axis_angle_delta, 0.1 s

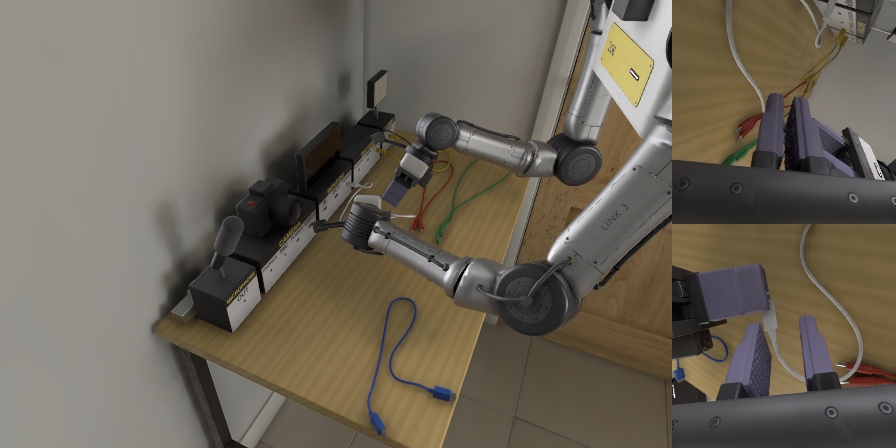R 452 -38 887, 48 41 -78, 3 -89 -45, 27. L 498 0 865, 4 -87 -49, 4 -49 87, 6. Base. Camera 413 824 1493, 15 -77 -62, -98 -17 -2

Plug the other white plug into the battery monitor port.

right position: -0.1 1.5 -1.2; rotation: 0.84 -0.12 0.53 1.9
left position: -0.1 -0.3 0.0; rotation: -0.59 -0.79 -0.18 1.4; gripper: 0.0
